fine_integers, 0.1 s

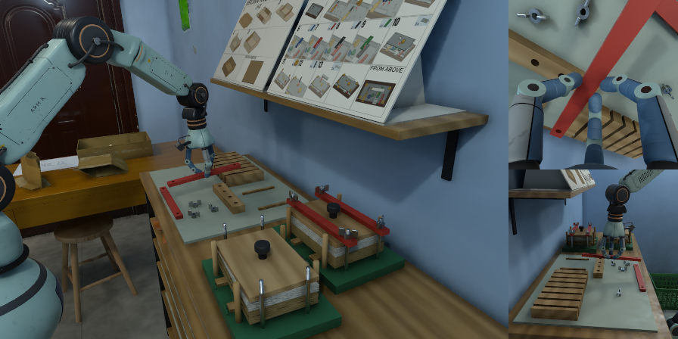R 564 70 101, 5 -3 -100, 28 96 -1, 21, tips 0 -24 146, 13 10 144, -12 10 144. Base. Camera -61 -865 513, 63 69 -35, 73 -68 -4
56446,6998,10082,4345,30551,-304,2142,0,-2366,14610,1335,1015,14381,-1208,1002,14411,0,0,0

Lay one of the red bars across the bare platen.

55450,3519,10894,9148,29514,-292,657,0,-1623,14334,1186,625,14232,-885,486,14139,21,16,0
